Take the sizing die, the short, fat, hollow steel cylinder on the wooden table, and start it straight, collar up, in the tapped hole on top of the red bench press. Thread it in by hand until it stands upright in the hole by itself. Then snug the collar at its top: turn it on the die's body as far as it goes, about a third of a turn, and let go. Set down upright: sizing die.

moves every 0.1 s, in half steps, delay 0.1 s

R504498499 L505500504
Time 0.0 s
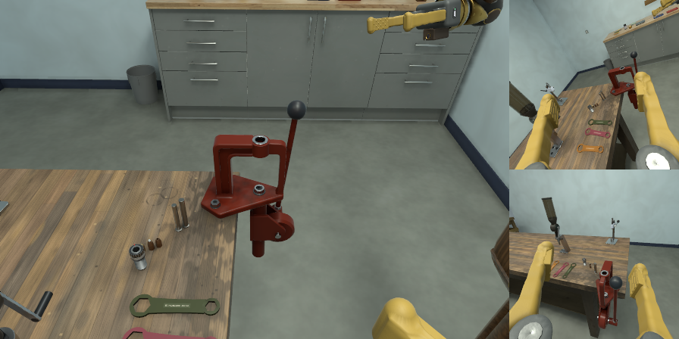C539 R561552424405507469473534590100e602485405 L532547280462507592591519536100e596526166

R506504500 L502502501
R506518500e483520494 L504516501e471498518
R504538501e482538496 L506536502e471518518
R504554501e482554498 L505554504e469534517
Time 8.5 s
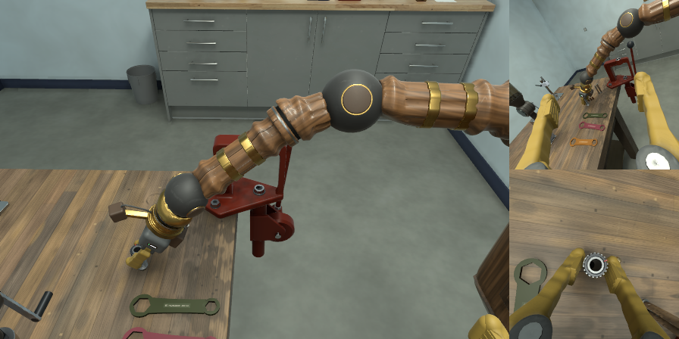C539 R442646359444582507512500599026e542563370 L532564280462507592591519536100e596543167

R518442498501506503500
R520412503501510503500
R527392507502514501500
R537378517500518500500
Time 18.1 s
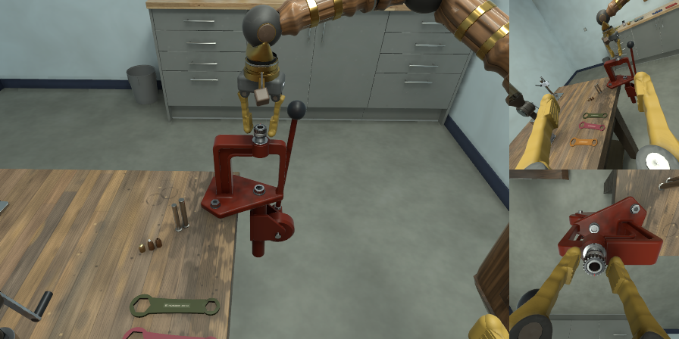C539 R503606412500600500401500516036e582534421 L532564280462507592591519536100e596543167

R508498503500366500500
R506498500500366500500
R506498500500366500500
R506498500502370501500
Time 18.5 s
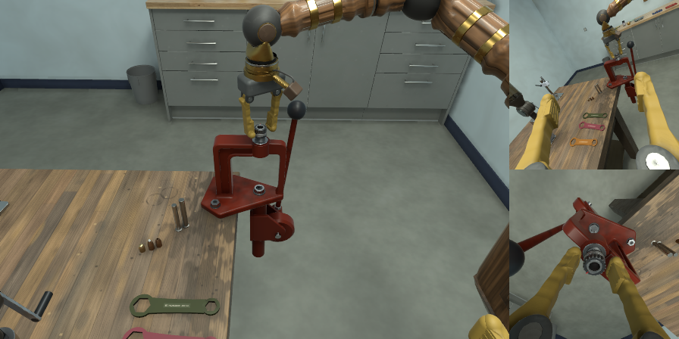C539 R503606412500600499419500441036e582537423 L532564280462507592591519536100e596543167

R506496500502404501500
hold
R506498502500480500500
R506498502
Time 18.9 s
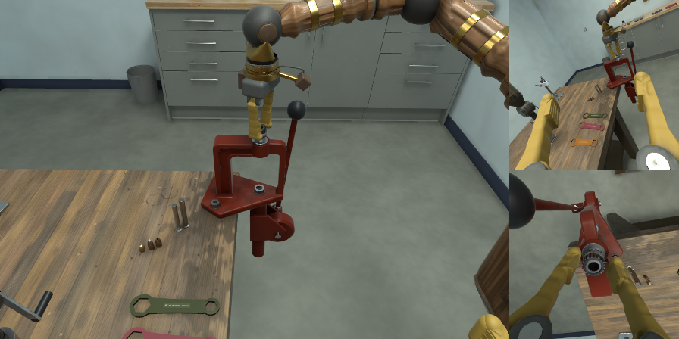C539 R503606412500600500459500409036e582539424 L532564280462507592591519536100e596543167

hold
hold
R506496500500500500464
hold
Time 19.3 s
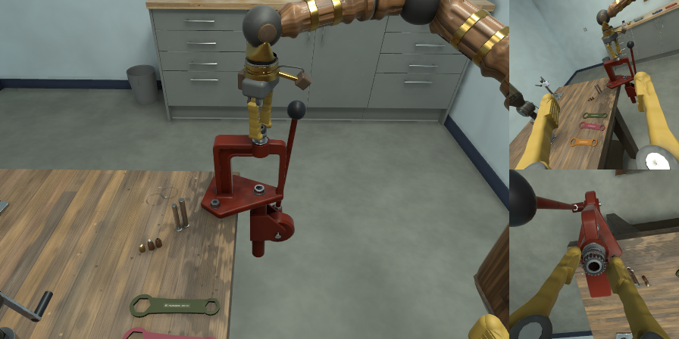C539 R503606412500600500460500408036e582539424 L532564280462507592591519536100e596543167

hold
R506498500
R506498500501522498500
R506498500501564498500
